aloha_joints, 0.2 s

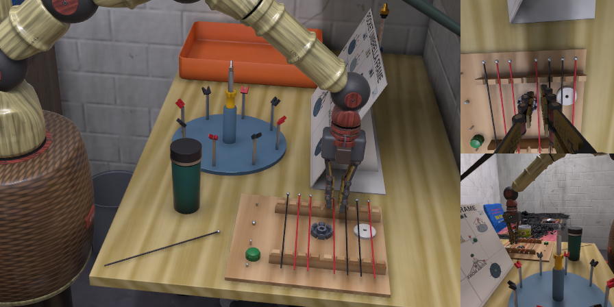R joints -6 48 20 62 0 49 97, 765 79 931, 0 -1 -100, 100 0 0, 13. Torso joints 324. Camera 651 -1213 1831, -9 85 -52, 99 12 2
[-0.107, 0.837, 0.349, 1.088, -0.006, 0.863, 1.687, 0.10, 0.324]

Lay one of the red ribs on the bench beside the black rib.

[-0.107, 0.834, 0.352, 1.091, -0.005, 0.855, 1.689, 0.10, 0.324]
